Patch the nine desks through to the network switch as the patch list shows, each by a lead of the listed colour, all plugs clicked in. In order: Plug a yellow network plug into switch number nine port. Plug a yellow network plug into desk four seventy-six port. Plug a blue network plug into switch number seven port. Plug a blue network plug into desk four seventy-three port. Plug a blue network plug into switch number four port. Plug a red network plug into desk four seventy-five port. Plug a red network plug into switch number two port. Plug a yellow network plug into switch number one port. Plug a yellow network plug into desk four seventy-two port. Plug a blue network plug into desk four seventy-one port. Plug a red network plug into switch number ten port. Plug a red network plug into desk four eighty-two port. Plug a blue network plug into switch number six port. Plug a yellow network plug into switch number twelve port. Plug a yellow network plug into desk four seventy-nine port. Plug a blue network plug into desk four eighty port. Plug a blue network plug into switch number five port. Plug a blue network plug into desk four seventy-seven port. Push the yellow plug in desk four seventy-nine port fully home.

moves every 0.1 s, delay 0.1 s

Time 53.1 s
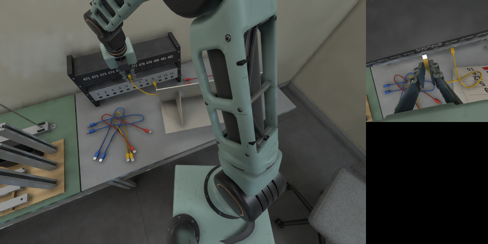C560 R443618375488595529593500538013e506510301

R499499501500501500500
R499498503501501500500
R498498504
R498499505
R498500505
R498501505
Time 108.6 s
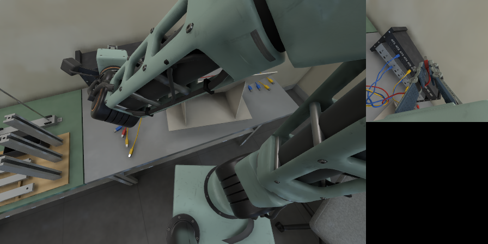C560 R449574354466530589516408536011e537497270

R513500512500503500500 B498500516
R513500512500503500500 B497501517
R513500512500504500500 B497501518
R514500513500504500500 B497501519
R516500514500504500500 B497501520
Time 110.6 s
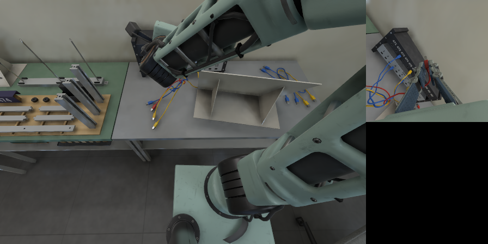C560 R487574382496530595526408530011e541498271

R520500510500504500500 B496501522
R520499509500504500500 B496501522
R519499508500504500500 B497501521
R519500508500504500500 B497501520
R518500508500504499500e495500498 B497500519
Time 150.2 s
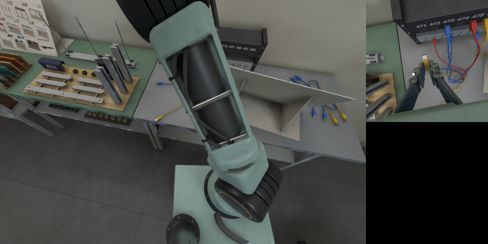C560 R489616412505595532599500486013e492520307

R504538515501503500500
R503537513
R503532512
R503525511
R503519512
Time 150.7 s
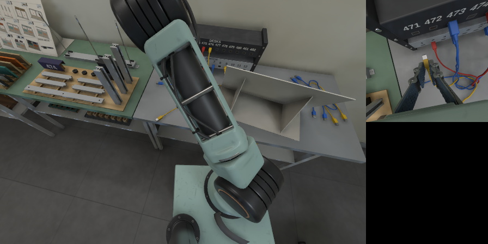C560 R490634420508594532598499479013e488532318

R502515512
R502512510
R502509508
R501504505
R500501502
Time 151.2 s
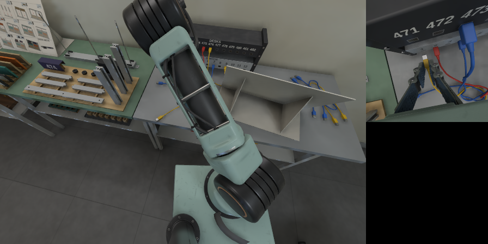C560 R491643426507594532598500479013e489538324

hold
hold
R500500500
R501500502
R502500504
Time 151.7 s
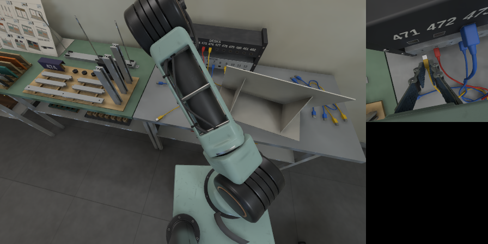C560 R492643427507594532598500479013e489538324

R502501505
R501501505
R501500505
R501499505
R502500506
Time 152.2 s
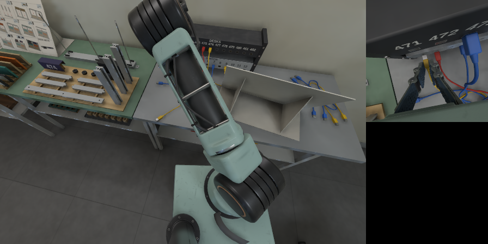C560 R492643429507594532598500479013e490540326

R502500507
R502500508501500499500
R502500508502500499500
R502500509
R503499511503500500500
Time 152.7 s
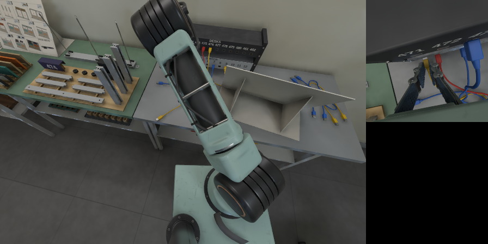C560 R493643431508594532598499479013e490542328

R503499513
R503499511503500499500
R503499513504500499500
R504499515505500500500
R504499517
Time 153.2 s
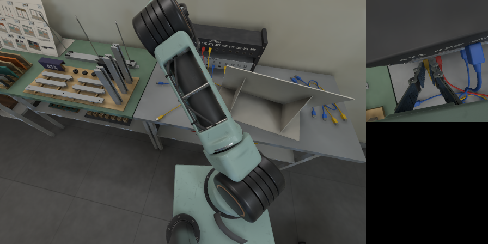C560 R493643433508594532598499479013e490543330

R500502501500500500500
R500502501
hold
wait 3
R500501500
hold
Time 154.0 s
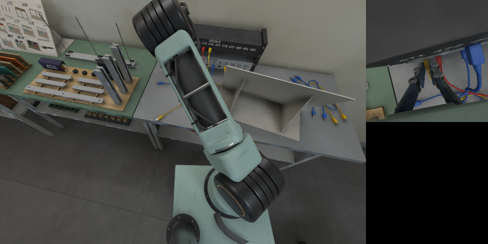C560 R493643432508594532598499479013e490543329

hold
hold
R500501500500500500510
R500501500500500500506
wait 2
R500497499
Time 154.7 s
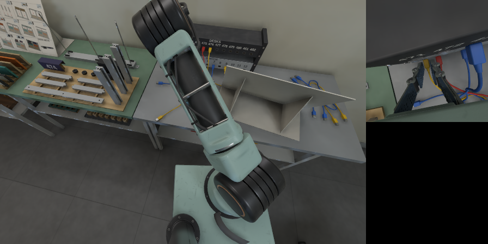C560 R493643432508594532598499479019e490542328

R499490496
R498481492
R497472486
R496466482
R495463478
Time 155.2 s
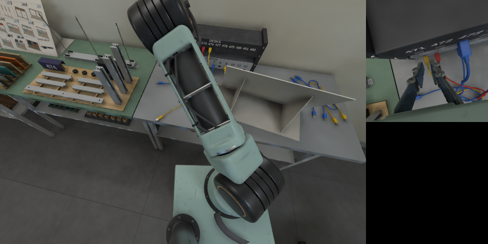C560 R492636428508594532598499479019e490536324

R494462474
R493464471499497500500
R494470469499492500504
R495484469499485499500
R494497469500478499500
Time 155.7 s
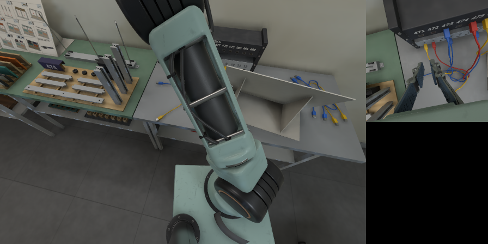C560 R489616414505594533599500484019e493520308

R495508471500473500500
R495512473499472500500
R496514474499471500500e522489495
R495514473499471500500e521491497
R496513474499472500500
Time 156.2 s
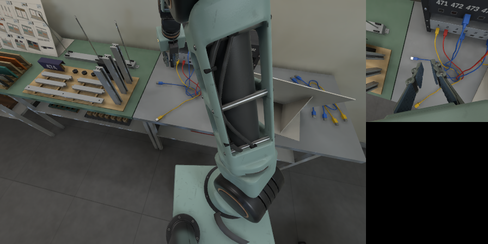C560 R486620398490594532594499533023e506510300

R496514475499471500500
R495515474499471500500
R495513475500472500500
R495513474500471500500
R495514475499471500500
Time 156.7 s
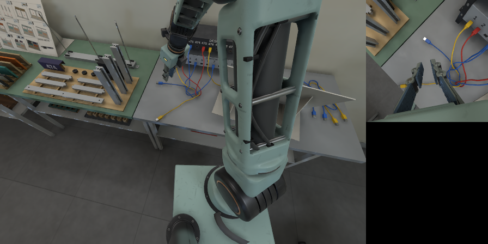C560 R483627384475594522564499577023e516507301

R494514475499471499500
R494514475500471499500
R494514475500471500500
R495514475499471500500
R494514475499472500500e499505510
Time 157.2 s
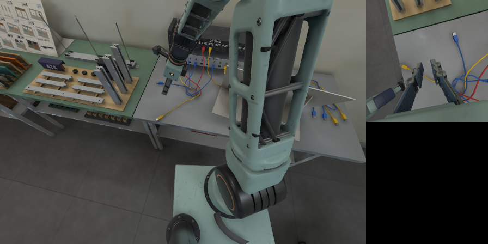C560 R480635370468595506514499599023e521508305

R493514475500472500500
R493514475500471500500
R494513476500472500500
R494512479500476500500
R495510482500479500500
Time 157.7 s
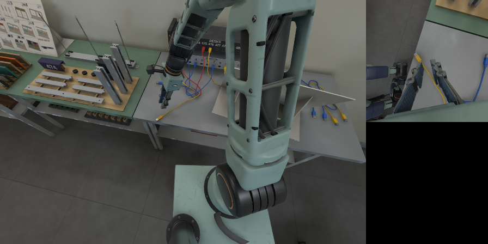C560 R477642356470595488461499592023e521511310

R497507487499486500500
R498504492499492500500
R499502497500496500500
hold
hold
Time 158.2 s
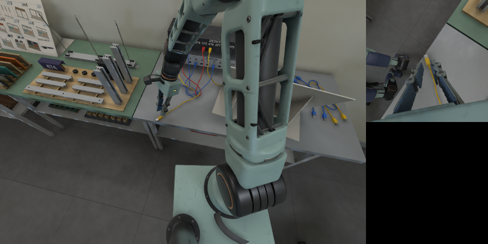C560 R475646350474595481440499580023e520513313

R500501500
R499509499500498500500
R498518499500496500500
R497521499500496500500
R498518499500497500500
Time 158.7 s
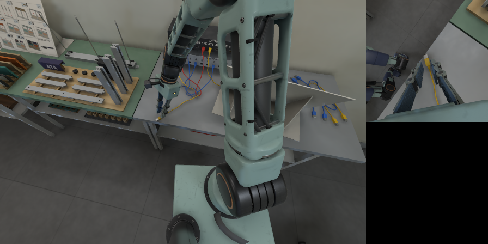C560 R474651350474594480437499577023e519515316

R499514499
R500510500
R500505500
hold
hold
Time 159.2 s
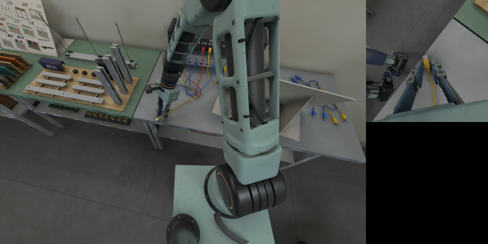C560 R474657350475594479435499576023e518519321

R500500500500500500477
hold
hold
hold
hold
hold
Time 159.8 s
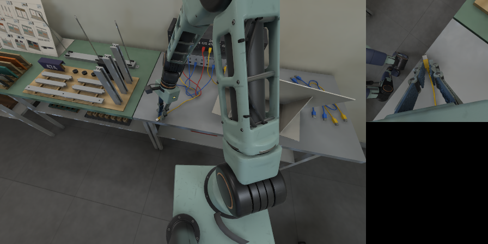C560 R474657350475594479435500576013e518519321

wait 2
R501490501
R501480502500502500500e500489486
R503476507500508500500
R505478514500515500500
R509482522500521500500
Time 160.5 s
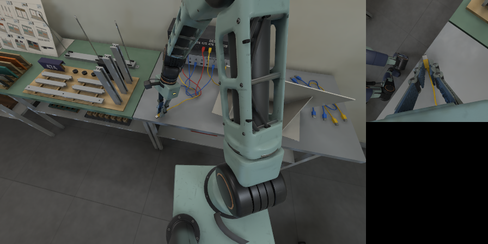C560 R474650351474595481439499580013e519515316

R511486525500525500500
R511489527500526500500
R510488527500527500500
R510488527500527500500
R510488527500526500500
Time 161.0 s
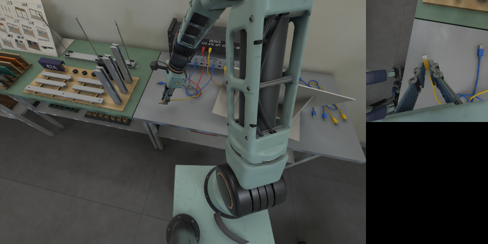C560 R480642364468595494481500598013e522512311

R510488527501527500500
R510488527501527500500
R510488526500526500500
R509489526500527500500
R509488527501527499500
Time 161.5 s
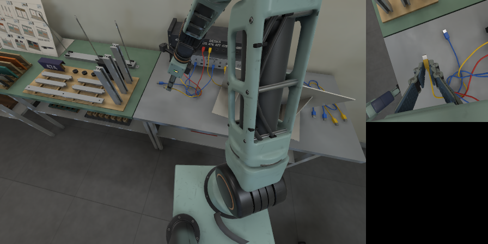C560 R485635379469595511532500595013e521510308

R509488527501527499500
R509488527500527500500e484502497
R509489527500527500500
R508488527500527500500
R509488527501527500500
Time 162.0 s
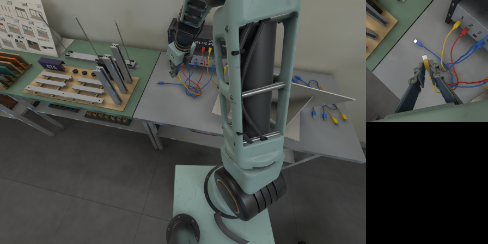C560 R490629394479595524574499567013e514511307

R509488528501527500500
R508488528500527500500
R508488528500527500500
R508488528501527500500
R508489527501526500500
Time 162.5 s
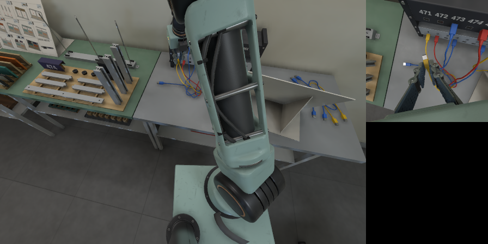C560 R495622409494595531598499521013e503516309

R507490526500525500500
R506494522500519500500
R505497518501513500500
R504501514501508500500
R503503511500504500500
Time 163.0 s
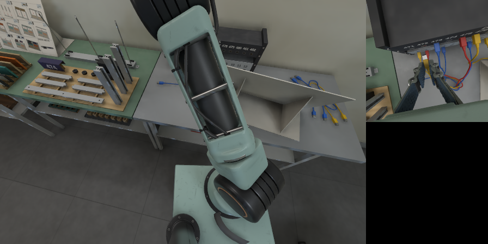C560 R499618422507595531598499482013e495525316

R502503506
R501502502
hold
hold
R500498500
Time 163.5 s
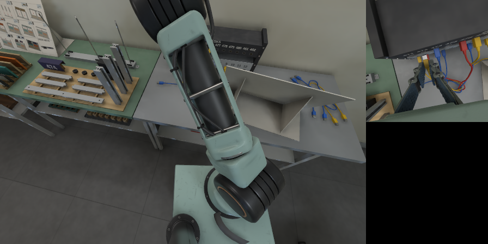C560 R500619425508595531598499478013e495528319

R500496501500501500500
R500496503
R500499504499501500500
R501500505
R501500506500500500500
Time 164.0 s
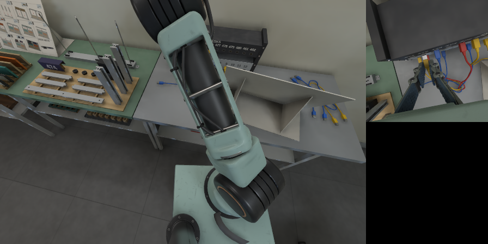C560 R500618426508595530597499477013e495529320

R501500506e497506503
R501500506501500500500e497505503
R501499506
R501499508502500500500
R501499509
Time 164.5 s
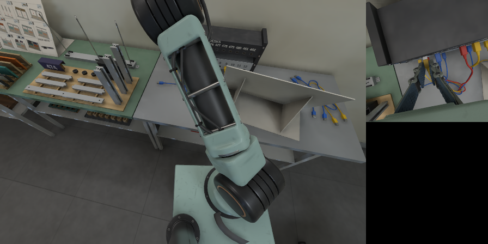C560 R501618429508595530597499477013e494531322

R501499509503500499500
R502499511504499500500
R502498512504499500500
R502498513
R502498512504500499500
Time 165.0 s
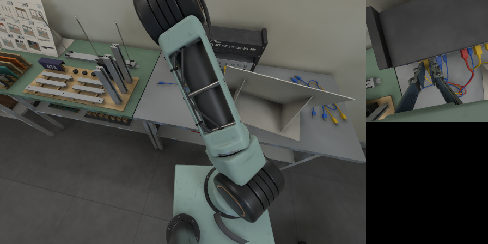C560 R501618431508595530597499477013e495532324

R502498514
R503497516505500499500
R500502502500500500500
hold
hold
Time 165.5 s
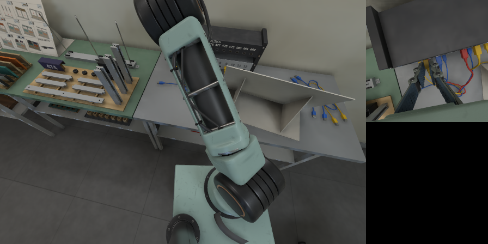C560 R501618430509595530597498477013e495533324

hold
hold
hold
R500501501
hold
hold
hold
R500500500
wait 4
R500500500500500500510
R500500500500500500506
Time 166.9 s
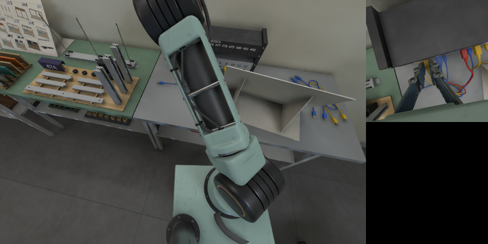C560 R501618430509595530597498477013e495532323

hold
hold
R499496498
R498487495
R498477490
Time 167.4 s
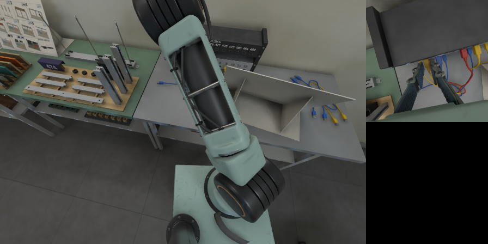C560 R501616429509595530597498477019e495532322

R497471486500499500500
R494476485500495500504
R490491487500488500500
R488508489499481500500
R487519489499475500500
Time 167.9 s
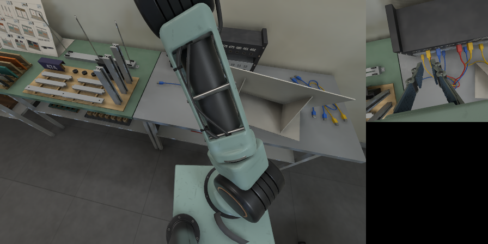C560 R497607423505595532599498490023e496523315

R485524489500473500500
R484525489500472500500
R484524490500472501500
R484525490500471501500
R484525490500471501500e511503510
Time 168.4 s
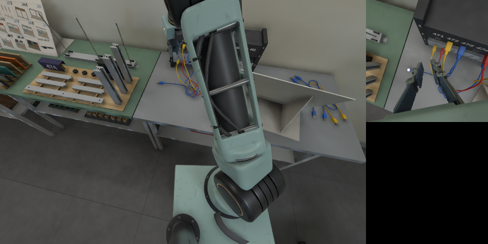C560 R489620417488595530591499541023e504520315

R484525489500471500500e510506512
R484525489500471500500e511508514
R484524490500472501500
R484524491500472501500
R484526491499471500500
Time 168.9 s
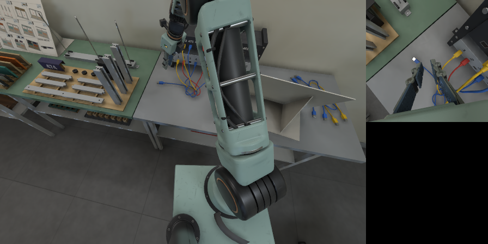C560 R480633411474595519557499582023e509523322

R484524491499473500500
R486520492500477501500
R489515494500482501500
R493511496500488500500
R496506498500493500500
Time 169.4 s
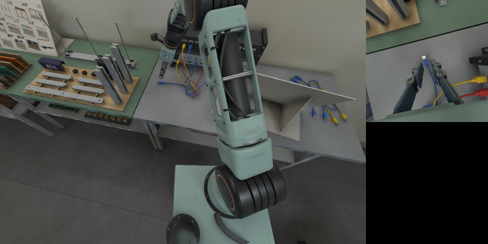C560 R472644407468595505517500599023e513531331

hold
hold
R500509499500498500500
R500518499500495500500
R501522500500494500500
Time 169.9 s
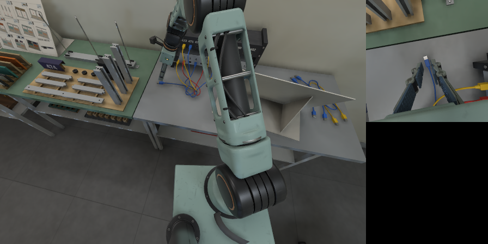C560 R472648407468595503510500599023e513533333

R501519500500496500500
R500515499500498500500
R500511499
R500506500
hold
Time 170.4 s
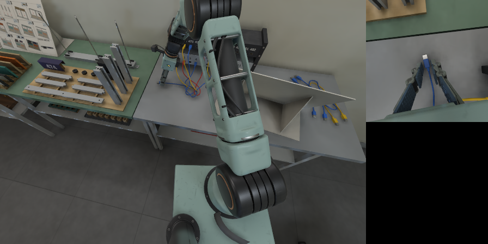C560 R472657406468595501505500600023e513539337

R500500500
R500500500500500500477
hold
hold
hold
hold
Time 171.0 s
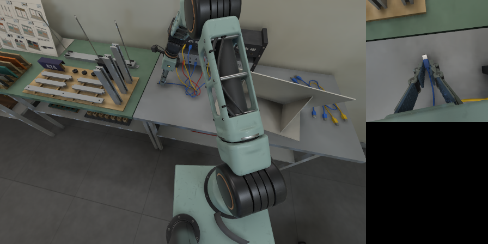C560 R472657406468595501505500600014e513539337

hold
hold
hold
R501489500
R501479501500502500500
R504473503500509500500
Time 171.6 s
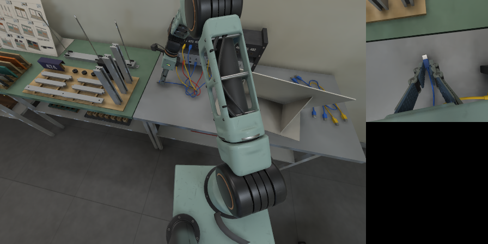C560 R472653407468595502505500600013e513538336

R507474505500517500500e496480484
R510475507500525500500e493480482
R512479509500530500500e492482482
R512481510500531500500e490485483
R512480511500531500500e487487483
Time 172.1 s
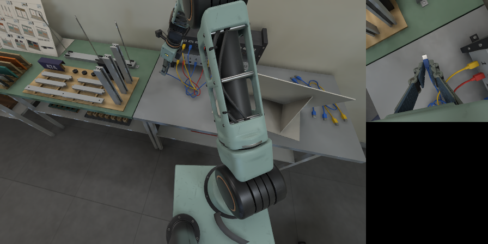C560 R477641410471594515546500589013e511528328

R511480511500531499500
R511480510499531499500
R512480510500531500500
R512480511500531500500
R511480511500531500500
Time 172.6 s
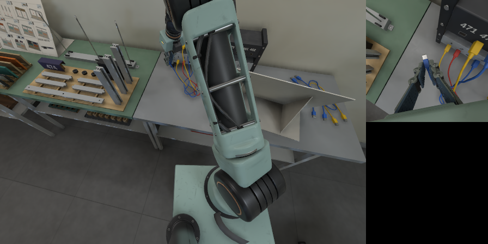C560 R483630416484595528587500549013e504523319

R510481511500531499500
R511481512500531499500
R510482512500530500500
R509485511500525500500
R507491510500518500500
